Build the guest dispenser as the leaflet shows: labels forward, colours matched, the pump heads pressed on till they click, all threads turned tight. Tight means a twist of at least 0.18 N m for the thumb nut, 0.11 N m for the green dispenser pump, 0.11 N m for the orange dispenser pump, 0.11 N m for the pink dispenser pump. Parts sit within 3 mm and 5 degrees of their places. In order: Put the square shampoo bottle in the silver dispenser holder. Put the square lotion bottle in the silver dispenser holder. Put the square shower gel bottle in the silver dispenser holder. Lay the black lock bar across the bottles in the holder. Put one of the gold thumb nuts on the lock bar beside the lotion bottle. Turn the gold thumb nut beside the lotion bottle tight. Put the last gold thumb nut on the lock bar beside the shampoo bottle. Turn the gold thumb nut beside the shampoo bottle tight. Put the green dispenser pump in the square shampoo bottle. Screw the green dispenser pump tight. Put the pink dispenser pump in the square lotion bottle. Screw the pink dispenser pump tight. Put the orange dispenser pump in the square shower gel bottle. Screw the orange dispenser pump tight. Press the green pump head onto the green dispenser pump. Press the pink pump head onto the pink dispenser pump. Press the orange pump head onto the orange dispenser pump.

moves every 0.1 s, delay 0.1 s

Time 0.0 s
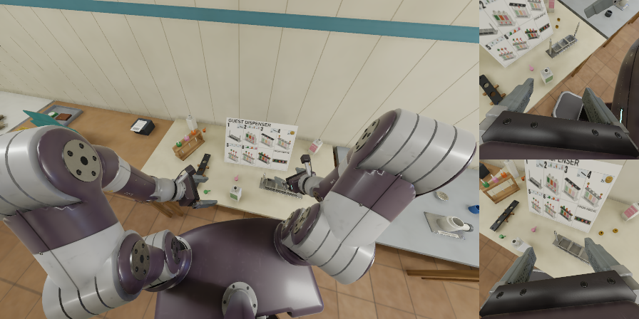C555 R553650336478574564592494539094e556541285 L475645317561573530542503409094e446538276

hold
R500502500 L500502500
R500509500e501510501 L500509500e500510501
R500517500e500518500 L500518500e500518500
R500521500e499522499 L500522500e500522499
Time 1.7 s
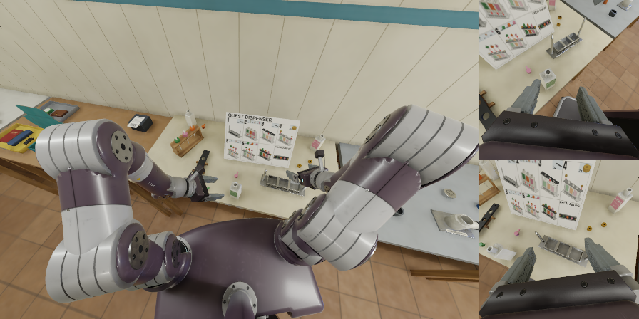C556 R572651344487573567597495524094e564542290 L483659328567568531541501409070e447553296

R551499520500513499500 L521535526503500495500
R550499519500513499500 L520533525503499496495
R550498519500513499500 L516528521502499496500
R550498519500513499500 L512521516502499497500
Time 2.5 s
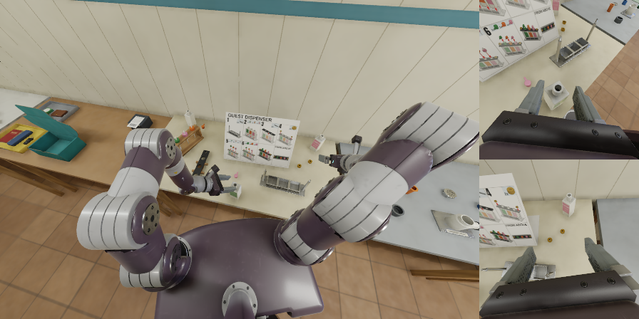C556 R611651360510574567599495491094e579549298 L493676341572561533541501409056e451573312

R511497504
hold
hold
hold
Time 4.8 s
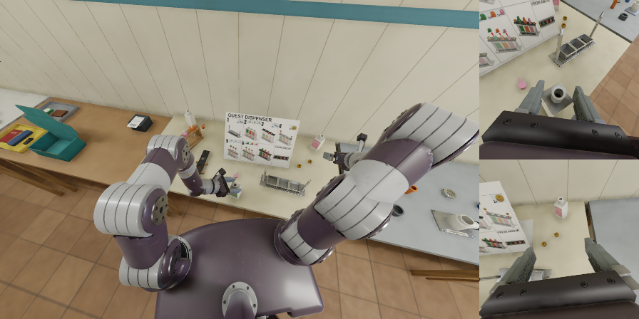C556 R614651362512574567599494488094e579549299 L500687344572561533541501409056e457583317

L499499499500501500460
L499499499500500500460
hold
L499495499
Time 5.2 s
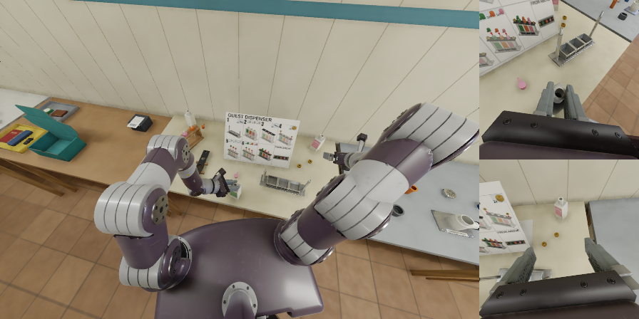C556 R614651362512574567599494488094e579549299 L500687344572561533541500409022e457583317

L499488499
L499483499
L499481499
L500485499
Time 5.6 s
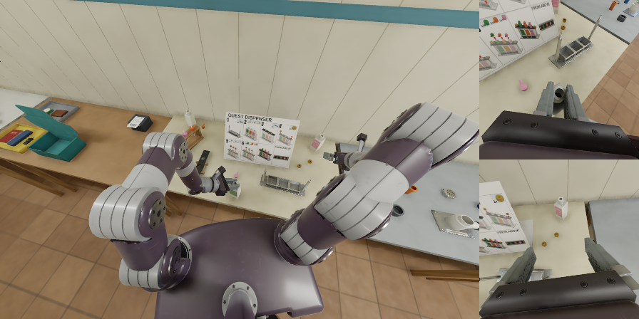C556 R614651362512574567599494488094e579549299 L500681344572561533541501409022e457578314

hold
L499498499
hold
hold
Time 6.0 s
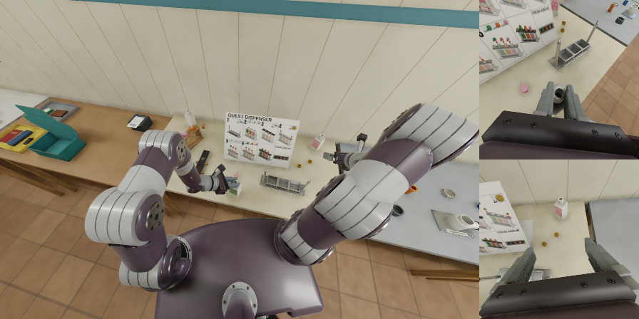C556 R614651362512574567599494488094e579549299 L500679344572561533541501409022e457576314

L510497499500499500500
L522496499500498500500
L534494499500497500500
L542492499501496500500
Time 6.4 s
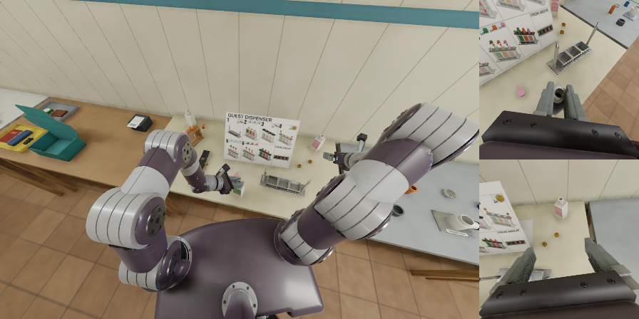C556 R614651362513574567599494488094e579549299 L508678344571561534543500410022e464575312

L546491499501496500500
L547491498500496499500
L547491498500496499500
L547491500500496499500
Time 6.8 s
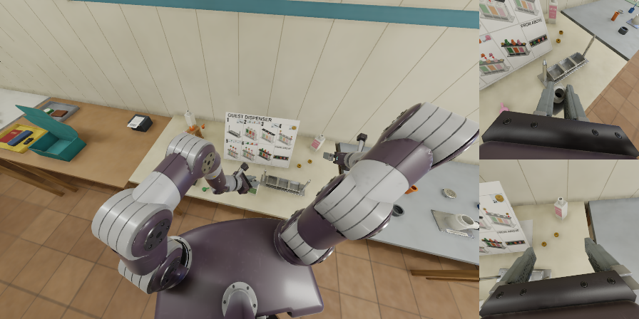C556 R614651362513574567599494488094e579549299 L529675344569561539549500413022e479573305

L547491503500496500500
L544492508500496500500
L535494517
L525496526501498499500
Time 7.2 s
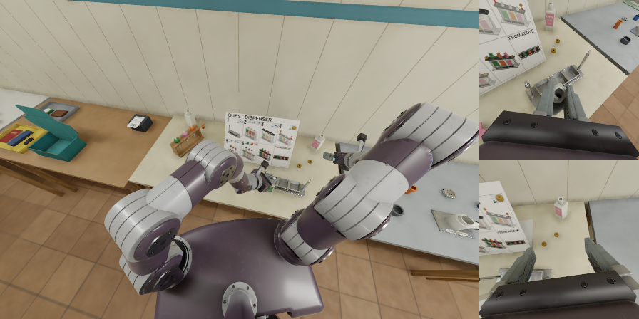C556 R614651362513574567599494488094e579549299 L546672347568561542553500415022e487574301

L516497531
L510499531
L505504523500500500500
L502509515
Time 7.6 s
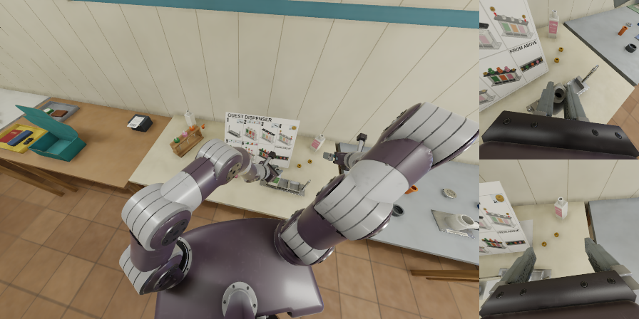C556 R614651361513574567599494488094e579549299 L553673360567560542554499416022e491579307

L500507507
hold
hold
hold
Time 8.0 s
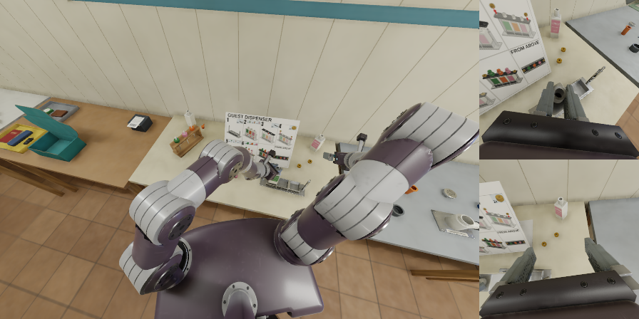C556 R614651361512574567599494488094e579549299 L553675362567560543554500416022e491581308

L498500500
L498502501
L498503501500499500500
L498503500
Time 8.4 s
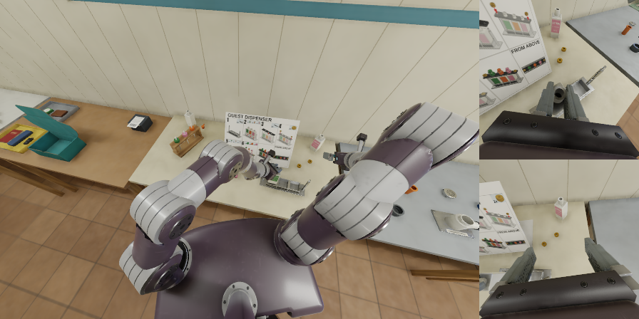C556 R614651362512574567599494488094e579549299 L553676363567560543554500416022e491582309

L498507499
L499510499
L499512499
L499512498
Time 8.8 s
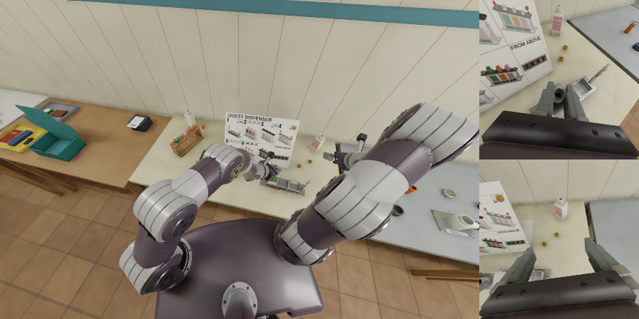C556 R614651362512574567599494488094e579549299 L553679363567560543555500416022e492584309

L499511498
L499509499
L499505499
hold
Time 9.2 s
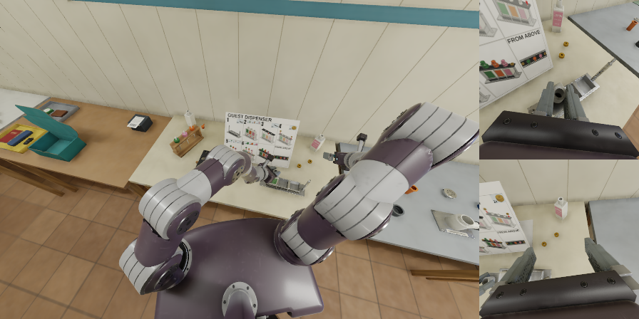C556 R614651362512574567599494488094e579549299 L553684363567560543555500416022e493589310

hold
hold
R502503509500500500497 L499499499500500500515
R505509521501500501490 L498498498
R509514534 L493492495
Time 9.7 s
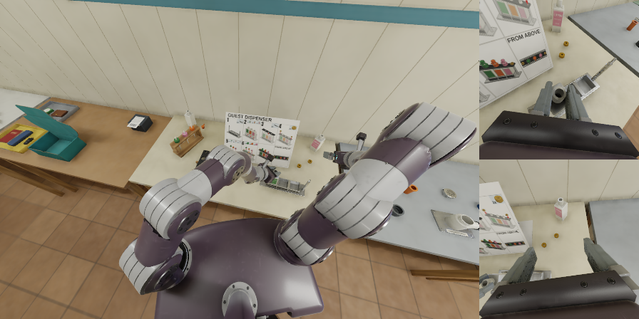C556 R615653366512573567599495488084e581551302 L553684363567560543555500416037e493589311

R511517541501500501494 L487484493
R511519545502500501500 L478477496
R512518545502500501494 L471474501500499500500
R512518546502500501500 L466473508500498500500
